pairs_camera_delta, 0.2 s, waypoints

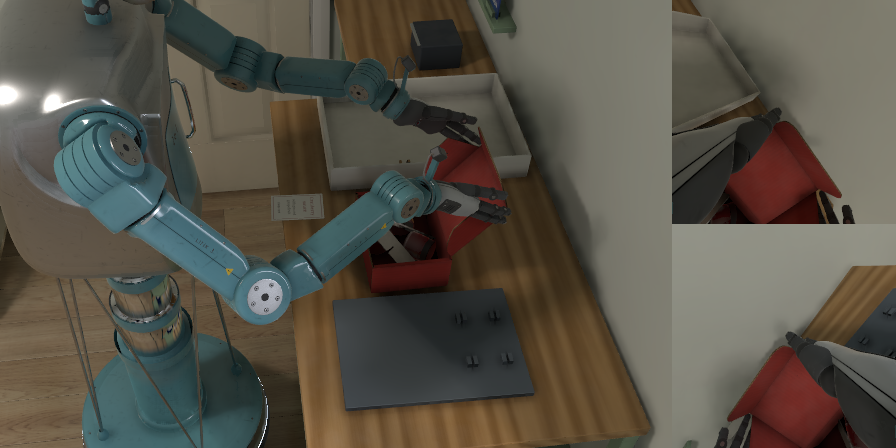R 247 -94 1481, 32 -57 75, 72 67 20, 30, tips 56 104 75, 27 143 97, 4 154 102. L 238 -144 1531, 57 70 -43, -59 -2 -81, 29, tips 55 -104 74, 27 -143 97, 4 -154 102. Base. Camera 2049, 1 -68 -73

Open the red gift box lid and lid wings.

R: position x=+3 y=+2 z=+9 rotation rx=+0.9 ry=-0.7 rz=-0.2 grip=-3 thumb thumb_x=+0 thumb_y=+0 thumb_z=+0 index index_x=+0 index_y=-1 index_z=+1 middle middle_x=-2 middle_y=-5 middle_z=+5 | L: position x=+3 y=+8 z=+3 rotation rx=-1.3 ry=+0.7 rz=+0.8 grip=-3 thumb thumb_x=+0 thumb_y=+0 thumb_z=+1 index index_x=+0 index_y=+0 index_z=+0 middle middle_x=-1 middle_y=+5 middle_z=+5 | base forward=+0 left=+0 turn_left=+0.0
